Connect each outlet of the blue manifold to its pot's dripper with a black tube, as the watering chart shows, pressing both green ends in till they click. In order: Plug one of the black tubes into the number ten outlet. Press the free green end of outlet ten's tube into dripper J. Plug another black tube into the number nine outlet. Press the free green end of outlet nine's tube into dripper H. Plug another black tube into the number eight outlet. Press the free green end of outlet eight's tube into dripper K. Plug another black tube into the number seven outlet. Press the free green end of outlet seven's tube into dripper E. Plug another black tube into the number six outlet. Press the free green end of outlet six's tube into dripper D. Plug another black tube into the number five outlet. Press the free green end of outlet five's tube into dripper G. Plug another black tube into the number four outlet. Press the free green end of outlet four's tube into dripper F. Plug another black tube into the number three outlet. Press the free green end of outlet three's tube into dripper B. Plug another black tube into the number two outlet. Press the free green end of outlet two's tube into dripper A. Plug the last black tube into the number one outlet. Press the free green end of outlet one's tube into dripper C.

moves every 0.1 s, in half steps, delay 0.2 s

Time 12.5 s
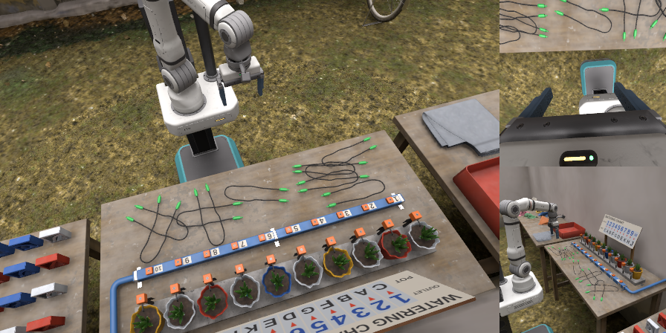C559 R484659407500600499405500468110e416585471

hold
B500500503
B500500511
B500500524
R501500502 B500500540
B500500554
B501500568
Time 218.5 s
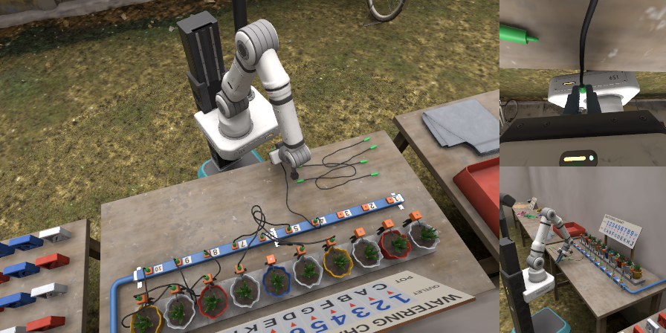C559 R511729404473580553411500454011e492613420

R488430421469496484500
R485438411467496484500
R484448405467496484500
R484454400467496484500
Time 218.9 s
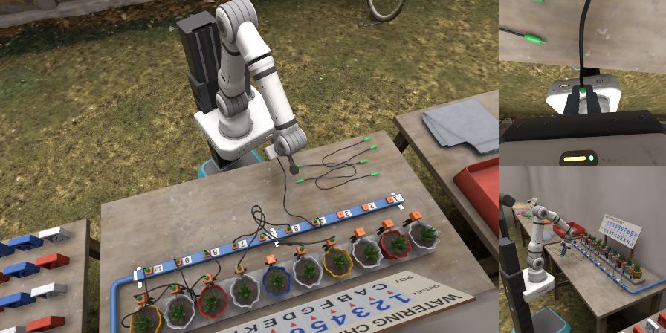C559 R508715388482592535412500452011e479607433

R486460395466496482500
R487466392465496480500
R486470390463496481500
R487474387463496481500
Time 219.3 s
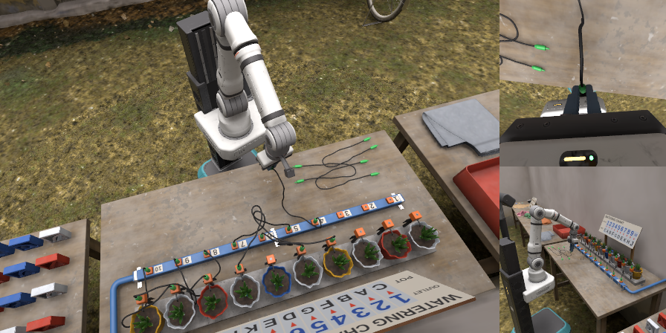C559 R505706366495599511413501450011e475606436

R487480387465496480500
R487484385464494478500
R489488384464496478500
R489490384464496478500
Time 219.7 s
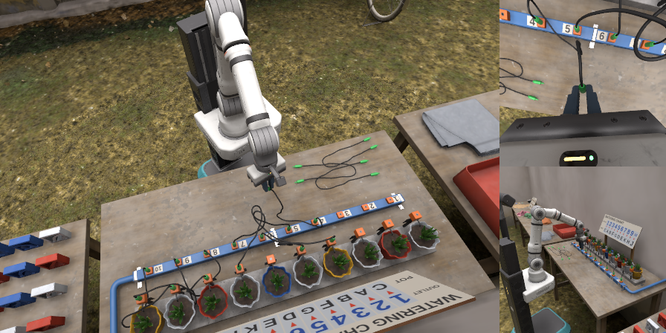C559 R502701341511598485415501447011e473607433

R491494383464496478500
R496498383464496478500
R499504386466496477500
R504510385466496477500
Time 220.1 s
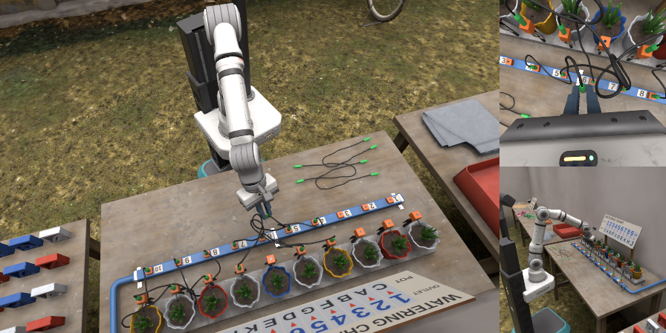C559 R500699316527588461417500444011e472609423

R507516401469498480500
R511518429478500484500
R511514460486500491500
R505508484494500497500
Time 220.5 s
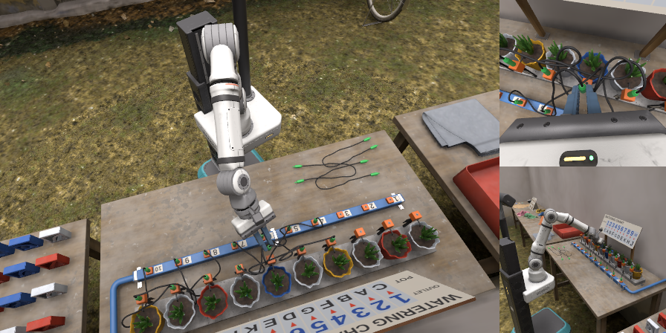C559 R502702294540573444419500442011e471614410

hold
hold
hold
hold
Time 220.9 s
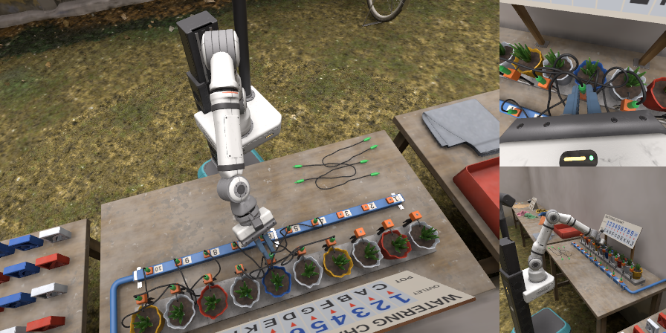C559 R502702293541572443419500442011e471615408

hold
R501502502
hold
R500502500
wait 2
R499508498
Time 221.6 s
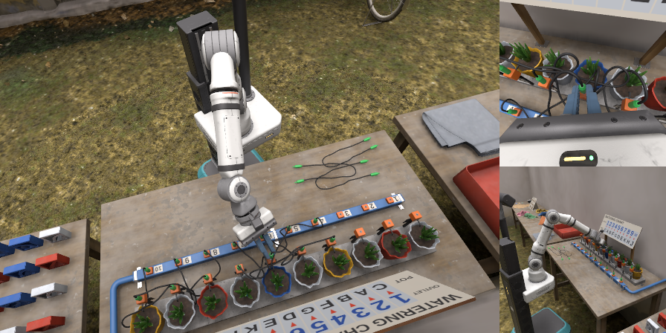C559 R502703293541572443419500442011e471615408

R499516498499500498500
R499518498
R499514498
R500514500
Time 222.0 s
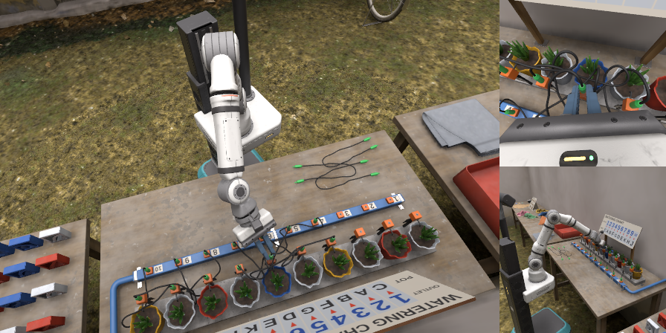C559 R502706293541571443419501442011e471616407

R500520500503500501500
R499528498504500503500
R501532497506500503500
R501530497507500505500
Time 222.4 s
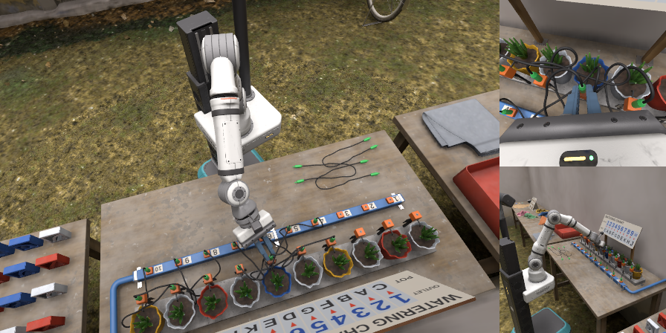C559 R502707293542571443419500442011e471616405

R499520498507500505500
R500520500505500502500
R500518500500500500500
R500510500499500498500
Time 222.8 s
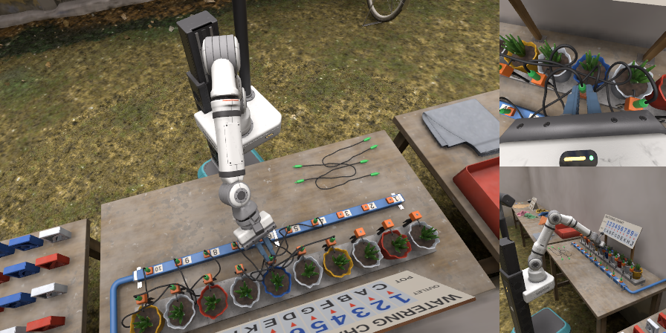C559 R502709293541572444419500441011e472617405

R500502500500500500500
R500500500
hold
hold
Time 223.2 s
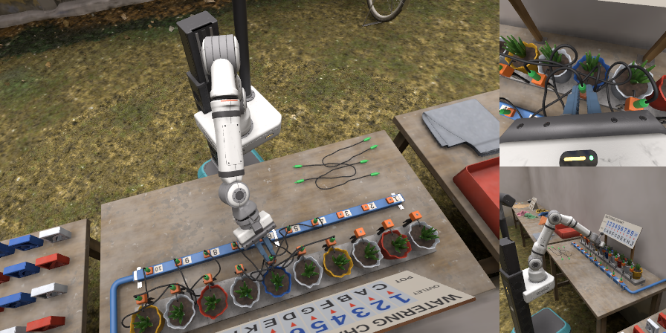C559 R502709293541571443419500441011e472617405

R498500501500500500513
hold
hold
hold
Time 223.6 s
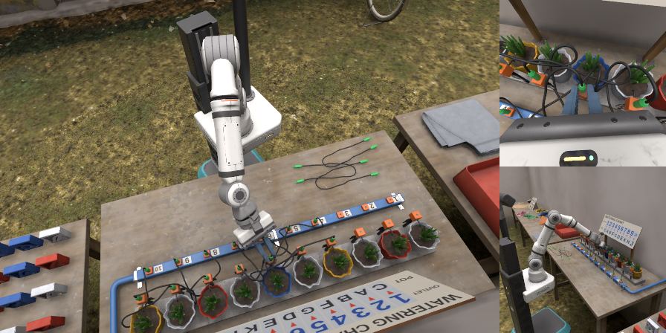C559 R502709293541571443419500441024e471616405

R496494509
R486486530502500499500
R484478556507492505500
R491472579518482513500
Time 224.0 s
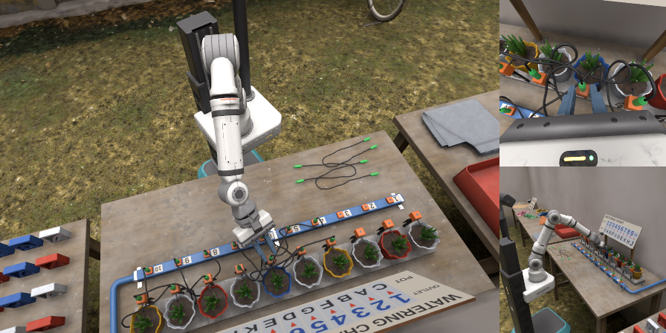C559 R500707298542572444419501441024e471615408

R504476595527474522500
R517482602531468529500
R527488603532464535500
R534494600531464538500
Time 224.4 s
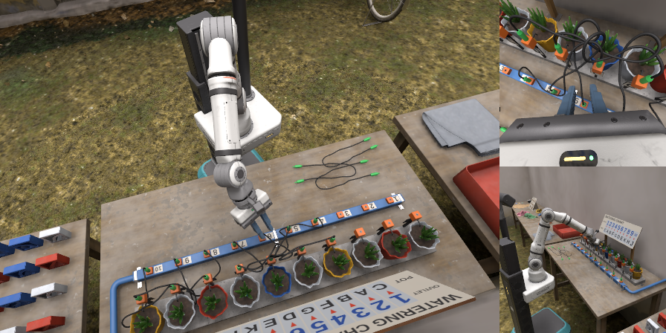C559 R502702318536587467433500426024e471610420

R541500596529464539500
R546506593527464540500
R549510590524466542500
R550514587519466542500
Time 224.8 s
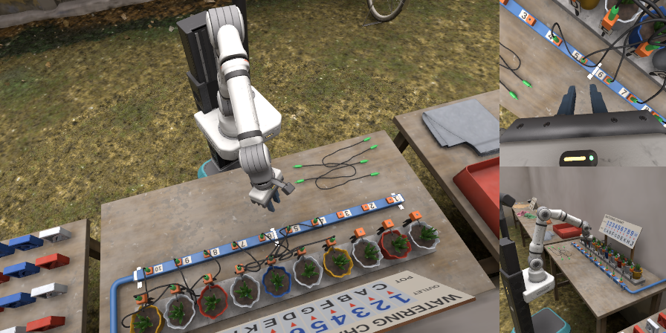C559 R510702336517598490452500412024e476609425

R551522582518466543500
R551528577515466542500
R551534573513466543500
R549538569509468543500
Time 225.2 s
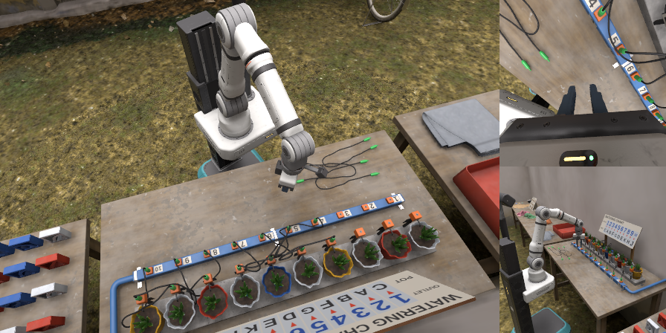C559 R522708356481598503479499402024e484610425

R547546564506468542500
R541556558503468541500
R536566547501470540500
R530574536498470539500
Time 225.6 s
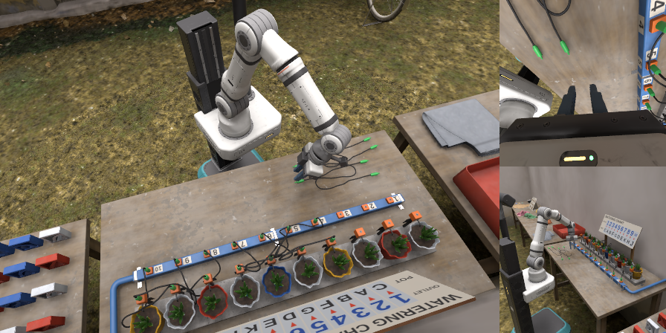C559 R531717369454589499501500400024e500615423

R522572525496472536500
R510560515497478529500
R503540505498486517500
R500518500499494507500
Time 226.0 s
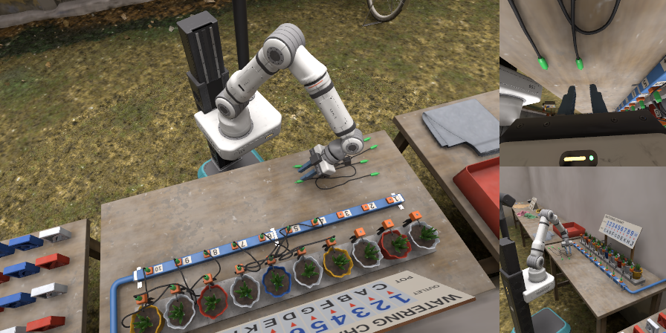C559 R536732375433573486521500402024e518624420

hold
hold
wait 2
R501518502
R503534501
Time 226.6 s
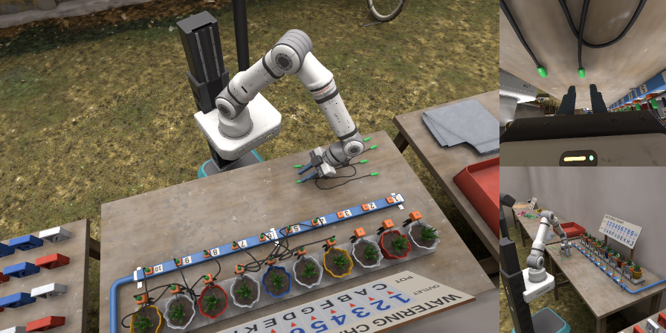C559 R536735375431571484524500403024e520626419

R502536499
R502526499
R500516500
R500508500
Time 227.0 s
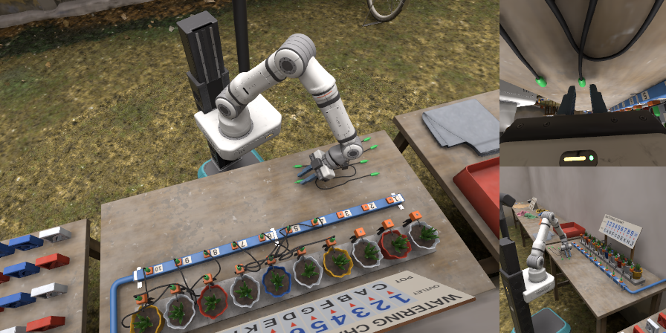C559 R536741375431571484523500403024e524630417

hold
hold
hold
hold
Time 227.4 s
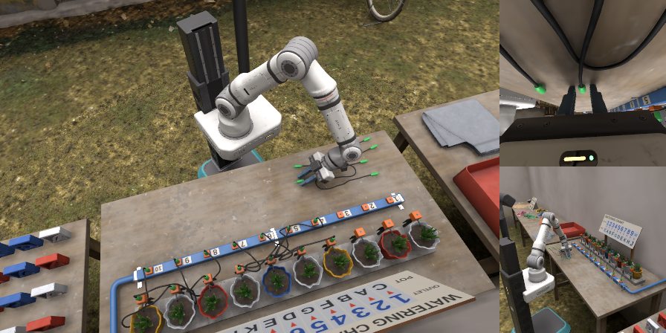C559 R536743375431571484524500403024e524630417

R500500500500500500476
hold
hold
hold
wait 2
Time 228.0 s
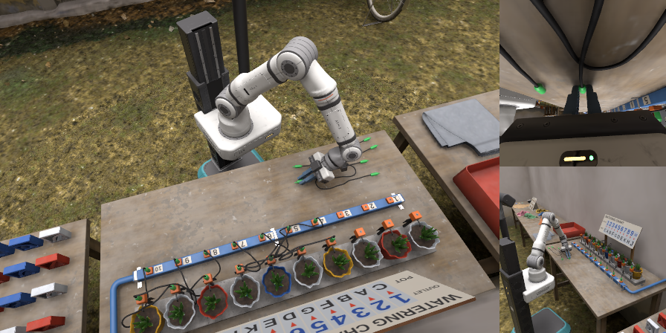C559 R536743375431571484524500403011e524630417

R500494500
R500470500499502498500
R501440502500506496500
R510410506503520485500
R522394509504538473500
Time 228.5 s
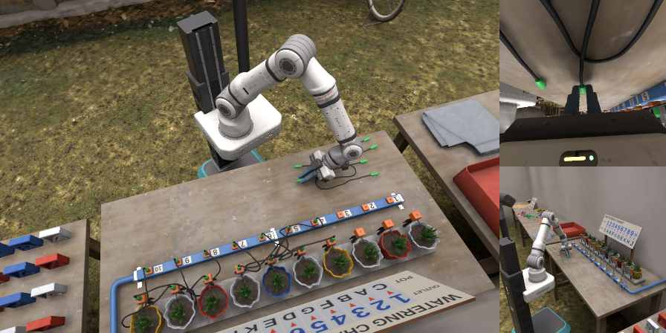C559 R537734375433573486520500402011e521627419

R531392511500546466500
R537396515499548464500
R541400517497550463500
R542404516492550463500
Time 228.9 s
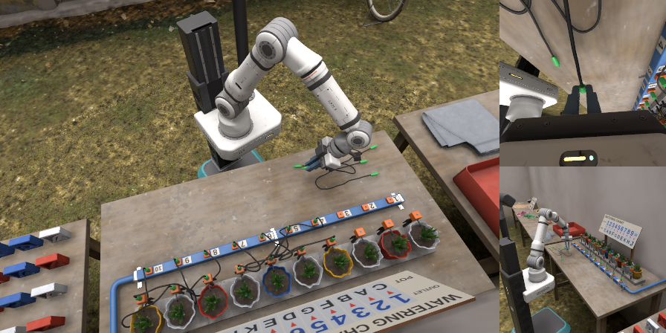C559 R543713377450586504490499400011e506617424

R542406516489550465500
R545408517487550466500
R545408517483548468500
R545408517480548470500
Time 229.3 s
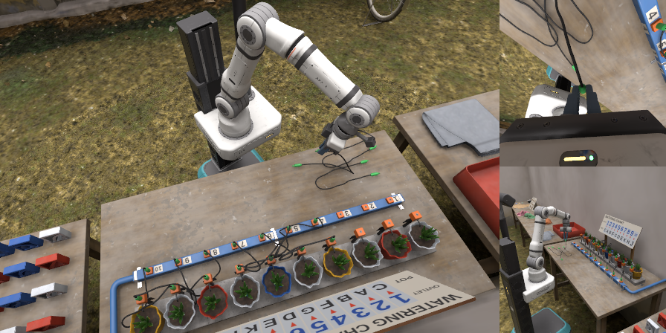C559 R552692381478597511453500411011e494610431

R545408517476550472500
R544410515473550474500
R544408515470548477500
R544408515468548478500
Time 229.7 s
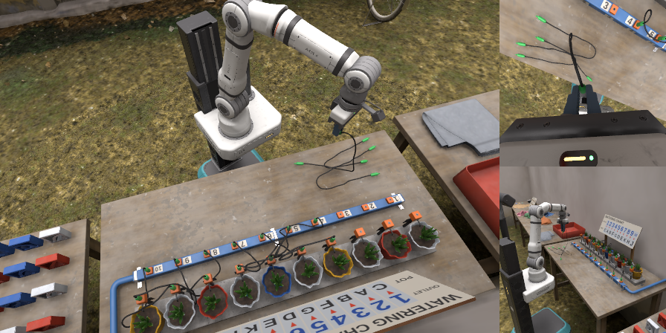C559 R562671385502600497424499435011e484607441

R544408515468548481500
R541408515465550484500
R538406516465550489500
R529404517464548492500
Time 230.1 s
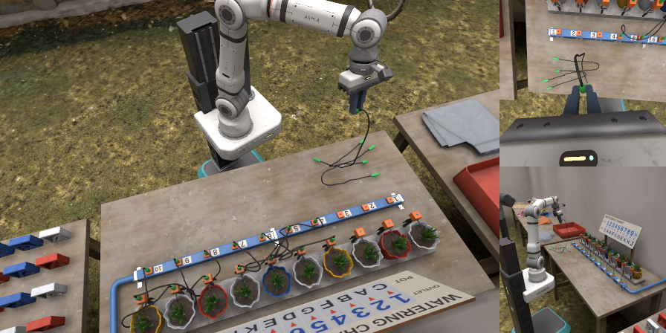C559 R572648389510594466404500472011e481606446

R510404515461548495500
R485406515462550500500
R447422512463548503500
R413446507467544506500
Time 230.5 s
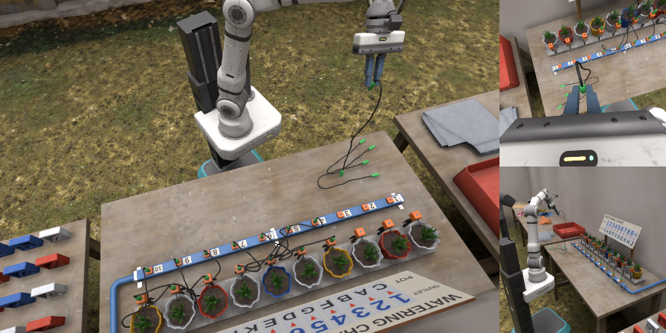C559 R572627393495580441400500508011e487607447

R385474504480528506500
R376502499
R377532497
R389558499
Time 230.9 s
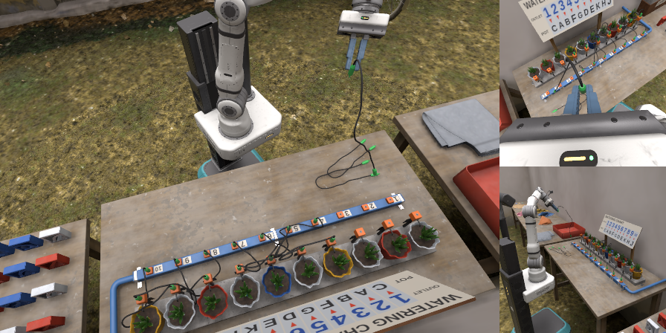C559 R551623393483572433403500524011e472605451

R418588502
R444608500
R472620499500500500500
R492624497
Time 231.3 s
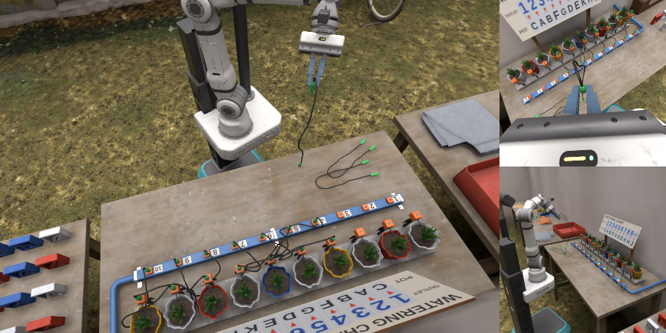C559 R532641393483572433403500524011e452606457

R506624490
R516622478
R525618467
R535610455
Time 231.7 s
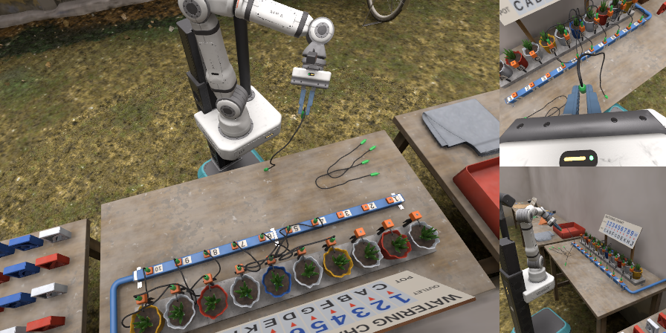C559 R533672389483572433403500525011e455606456

R544600441
R550592431
R557582423
R560572417
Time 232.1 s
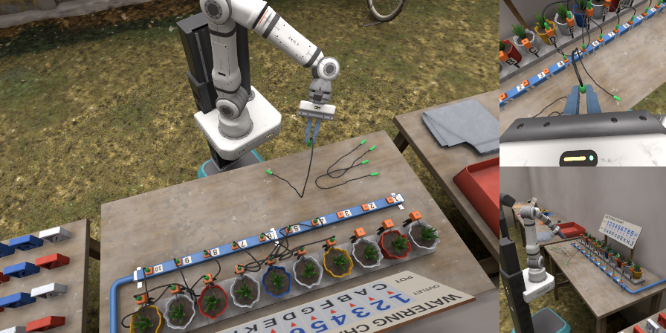C559 R543694376483573433403499525011e476605449

R564562410
R565552403499500498500
R565532396
R564520393
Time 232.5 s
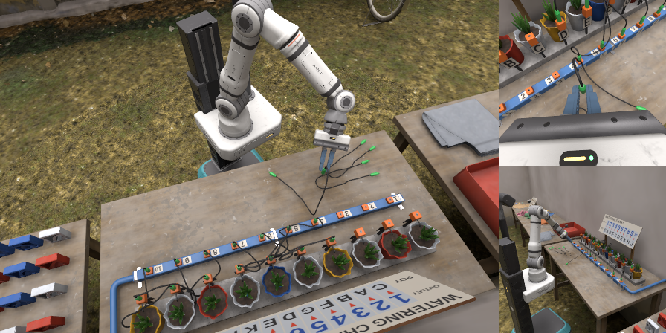C559 R557707356482573434403499525011e498611435

R555536402
R543560419
R525570453
R510562484
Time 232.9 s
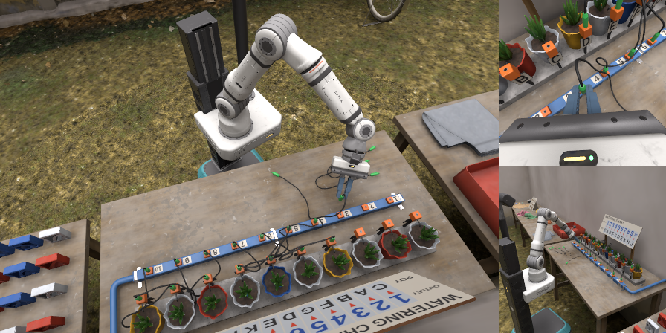C559 R567718337482573434403500525011e513621421

R501534497
R500510500
R500500500
hold
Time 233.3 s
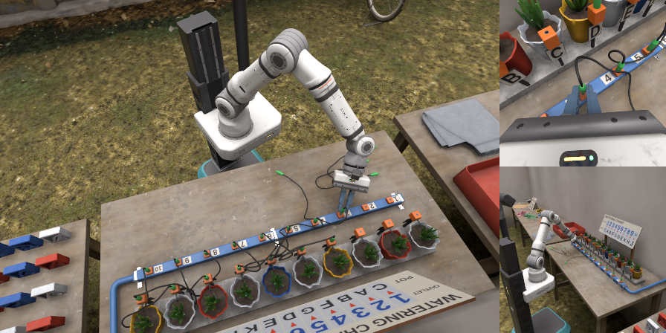C559 R568725336483572433403500525011e517624418

hold
hold
R500498500
hold
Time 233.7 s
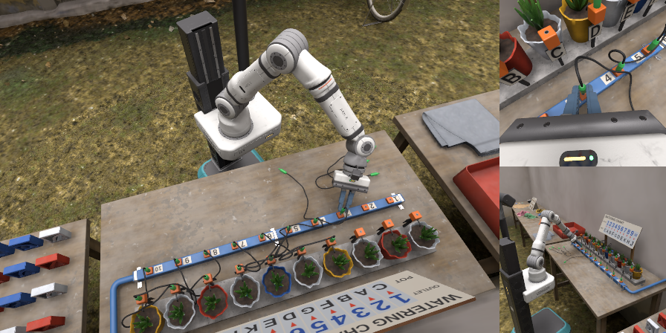C559 R568725336483572433403500525011e517624418

hold
hold
hold
hold
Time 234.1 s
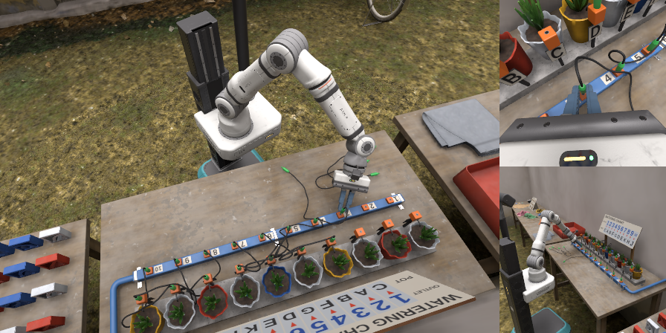C559 R568724336483572433403500525011e517624418

hold
hold
hold
hold
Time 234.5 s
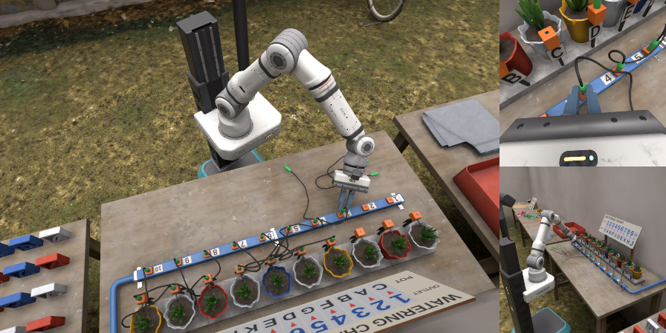C559 R568724336483572433403500525011e517624418

hold
R500508500
R501516502497500499500
R503518501
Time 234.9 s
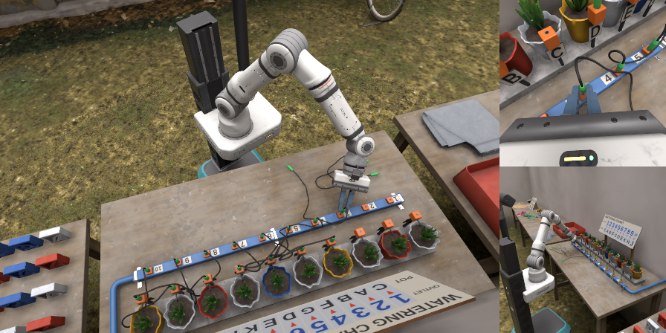C559 R568725336483572433403500525011e517625418

R501514502
R500514500
R500518500502500499500
R499526498504500500500
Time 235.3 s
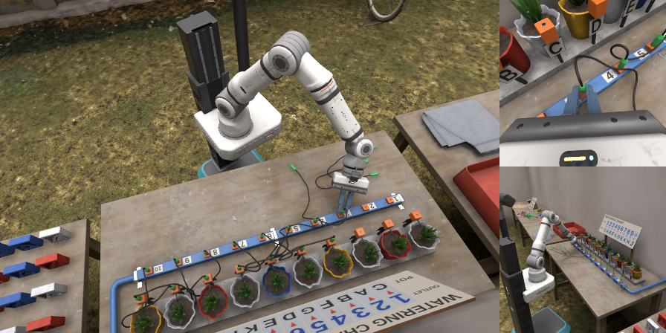C559 R568728336483572432403501525011e519626417

R499530498506500499500
R499526498508500498500
R499518498510500497500
R499518498506500499500
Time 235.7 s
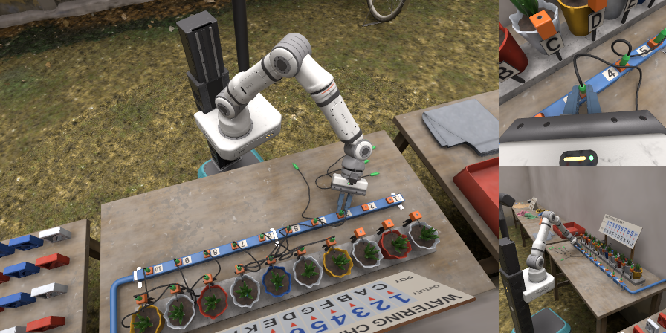C559 R568730336484573433403501525011e519627416

R500516500499500503500
R500508500
R500502500498500501500
R500500500
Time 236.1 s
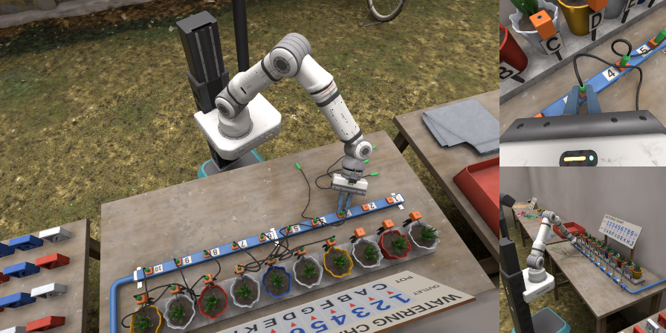C559 R568730336483572433403501525011e520627416

hold
hold
hold
hold
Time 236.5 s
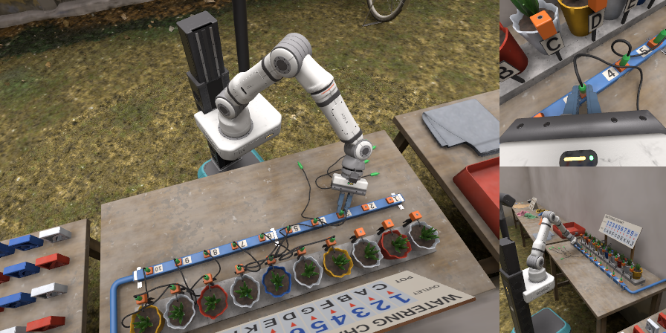C559 R568730336483572432403501525011e519627416

hold
hold
hold
hold
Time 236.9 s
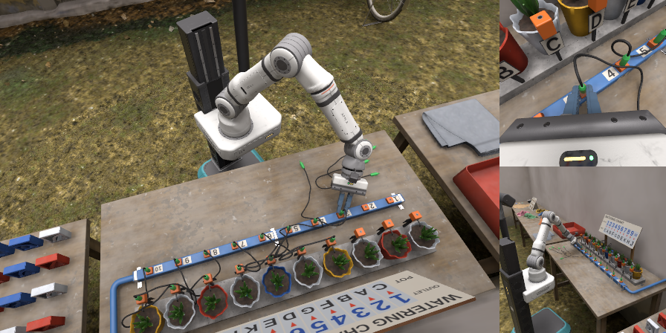C559 R568730336483572432403501525011e520627416

hold
hold
hold
hold
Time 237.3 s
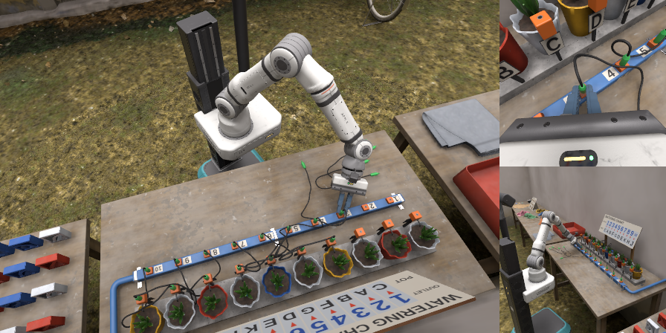C559 R568730336483572432403501525011e520627416

hold
hold
hold
hold
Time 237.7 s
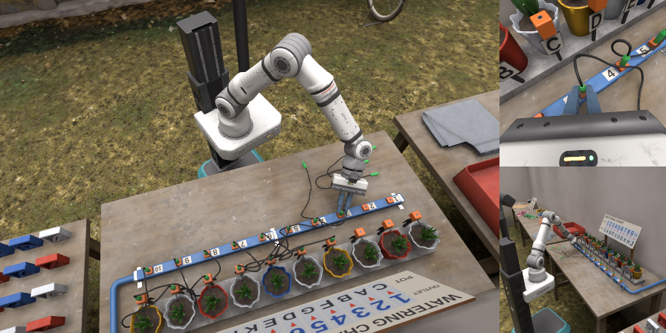C559 R568730336483572432403501525011e520627416

hold
hold
hold
hold
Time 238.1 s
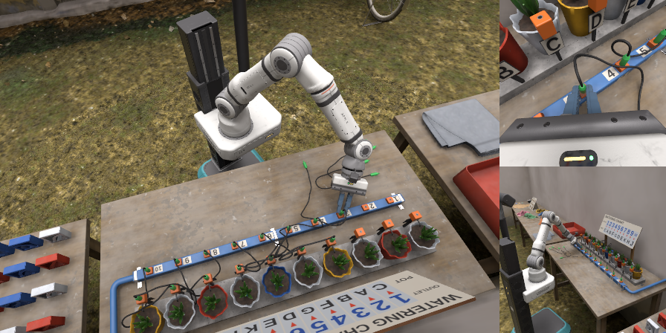C559 R568730336483572432403501525011e520627416

R500500500500500500513
hold
hold
hold
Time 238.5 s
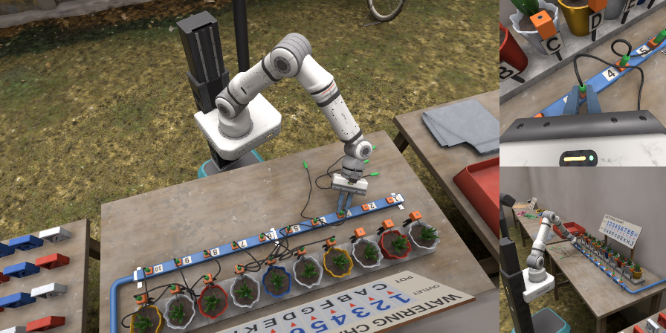C559 R568730336483572432403501525024e520627416

R500496509
R503488528503498501500
R503480550512496498500
R499478568532490492500
